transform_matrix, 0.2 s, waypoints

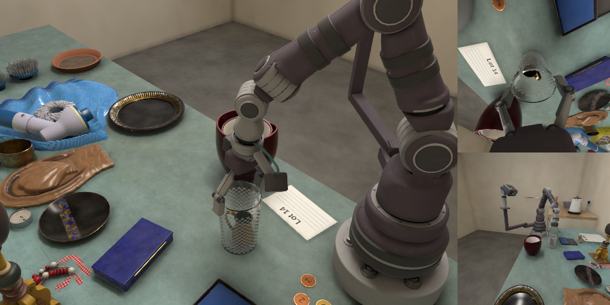R 239 -51 106, 10 -10 -99, 74 68 0, 72. Camera 231 424 550, 4 -80 -60, -100 -4 -1
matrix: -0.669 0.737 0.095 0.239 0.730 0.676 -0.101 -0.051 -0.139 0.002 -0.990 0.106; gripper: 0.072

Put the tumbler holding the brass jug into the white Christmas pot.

matrix: -0.671 0.736 0.089 0.239 0.729 0.677 -0.099 -0.054 -0.133 -0.001 -0.991 0.131; gripper: 0.064
